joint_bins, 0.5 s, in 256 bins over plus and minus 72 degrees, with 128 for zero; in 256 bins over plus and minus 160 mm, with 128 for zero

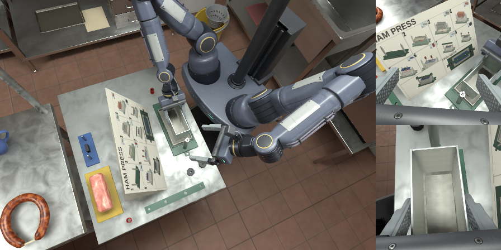R joints 14 38 28 139 47 -5 63, 318 -29 110, 14 55 -82, 97 -25 0, 68. L joints -1 -11 -9 122 34 50 86, 384 167 366, 44 -65 -62, -87 -49 -11, 110. Torso joints 576. Base. Camera 614 276 1102, -30 -23 -93, -78 62 10

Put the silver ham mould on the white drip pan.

133 134 131 128 124 123 127 143 128 128 128 128 128 128 128 255 128 128 128 128
